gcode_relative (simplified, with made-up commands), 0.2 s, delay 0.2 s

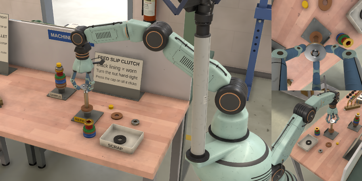R 513 405 178, 0 1 -100, -72 69 0, 47, tips 0 -37 146, 27 15 146, -23 12 146. Base. Camera -838 962 1000, 73 -46 -50, -52 -85 1

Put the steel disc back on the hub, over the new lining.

G91 G1 X0.3 Y-0.4 Z-6.0 A-0.1 B-0.5 C6.7 S32.2
